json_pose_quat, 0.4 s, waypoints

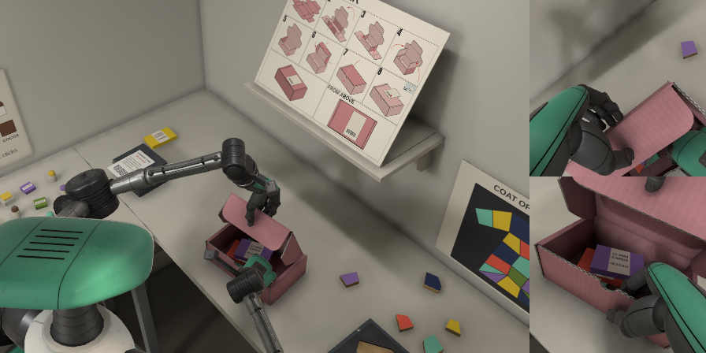R 498 51 826, 2 38 -92, 99 9 6, 0, tips 16 41 124, 21 53 126, 6 51 125, -11 49 121, -28 49 109. L 579 67 972, -23 2 -97, -96 14 23, 40, tips 15 -20 125, 21 -75 125, 4 -74 126, -12 -75 121, -28 -76 109. Base. Camera -155 -522 1972, 58 45 -68, 62 -78 0
{"right": {"position": [0.498, 0.051, 0.826], "rotation": [0.123, -0.658, -0.727, -0.150], "gripper": 0.000, "thumb": [0.016, 0.041, 0.124], "index": [0.021, 0.053, 0.126], "middle": [0.006, 0.051, 0.125], "ring": [-0.011, 0.049, 0.121], "little": [-0.028, 0.049, 0.109]}, "left": {"position": [0.579, 0.067, 0.972], "rotation": [0.079, 0.650, -0.751, -0.083], "gripper": 0.040, "thumb": [0.015, -0.020, 0.125], "index": [0.021, -0.075, 0.125], "middle": [0.004, -0.074, 0.126], "ring": [-0.012, -0.075, 0.121], "little": [-0.028, -0.076, 0.109]}, "base": [0.000, 0.000, 0.000]}

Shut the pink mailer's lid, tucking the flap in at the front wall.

{"right": {"position": [0.491, 0.051, 0.829], "rotation": [0.115, -0.661, -0.724, -0.159], "thumb": [0.016, 0.040, 0.124], "middle": [0.006, 0.052, 0.125], "ring": [-0.012, 0.050, 0.121]}, "left": {"position": [0.579, 0.068, 0.970], "rotation": [0.077, 0.651, -0.751, -0.081], "gripper": 0.022, "thumb": [0.016, -0.028, 0.124], "index": [0.021, -0.073, 0.125], "middle": [0.004, -0.071, 0.125], "ring": [-0.012, -0.069, 0.121], "little": [-0.028, -0.071, 0.109]}}
